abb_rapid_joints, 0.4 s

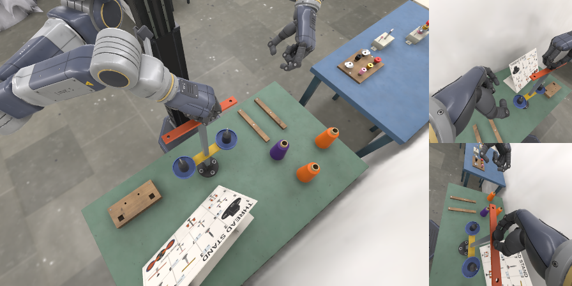R joints 62 88 -69 112 102 -74 -7, 412 -149 449, -2 0 -100, 53 85 -1, 23, tips 14 28 124, 24 67 125, 6 65 125, -10 40 62, -21 40 56. L joints 62 64 -60 119 85 -77 45, 414 106 463, -16 -60 -79, -96 27 0, 23, tips 17 -20 107, 17 -73 108, 6 -44 74, -10 -40 66, -21 -39 60. Torso joints 691. Base. Camera 657 -281 900, -33 23 -92, 61 79 -1
T_ROB_R: MoveAbsJ [62.2,88.2,-68.6,112.2,101.8,-74.3,-7.0], vmax, fine, tool0;
T_ROB_R: g_MoveTo 23.0;
T_ROB_R: Set_thumb [14.2,28.4,123.7];
T_ROB_R: Set_index [23.7,67.2,124.9];
T_ROB_R: Set_middle [6.0,65.5,124.8];
T_ROB_R: Set_ring [-10.0,40.1,62.2];
T_ROB_R: Set_little [-21.1,40.0,55.6];
T_ROB_L: MoveAbsJ [62.2,63.9,-59.6,119.1,85.3,-76.9,45.1], vmax, fine, tool0;
T_ROB_L: g_MoveTo 22.9;
T_ROB_L: Set_thumb [16.6,-20.5,107.0];
T_ROB_L: Set_index [17.0,-73.1,107.9];
T_ROB_L: Set_middle [6.2,-43.7,73.8];
T_ROB_L: Set_ring [-10.2,-40.2,65.9];
T_ROB_L: Set_little [-21.2,-38.6,59.8];
Set_torso [691.0];
Set_base [0.0,0.0,0.0];

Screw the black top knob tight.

T_ROB_R: MoveAbsJ [59.6,99.4,-71.2,124.6,79.9,-77.1,53.2], vmax, fine, tool0;
T_ROB_R: g_MoveTo 8.2;
T_ROB_R: Set_thumb [16.9,43.0,119.8];
T_ROB_R: Set_index [22.7,60.1,123.6];
T_ROB_R: Set_middle [6.2,58.4,122.5];
T_ROB_R: Set_ring [-10.0,40.1,58.7];
T_ROB_R: Set_little [-20.9,40.5,52.3];
T_ROB_L: MoveAbsJ [62.1,64.0,-59.6,118.9,85.3,-76.8,45.0], vmax, fine, tool0;
T_ROB_L: g_MoveTo 23.1;
T_ROB_L: Set_thumb [16.5,-20.5,107.0];
T_ROB_L: Set_index [17.2,-72.7,107.8];
T_ROB_L: Set_middle [6.2,-43.7,73.9];
T_ROB_L: Set_ring [-10.3,-40.5,65.4];
T_ROB_L: Set_little [-20.9,-38.6,59.8];
Set_base [0.0,0.1,0.0];
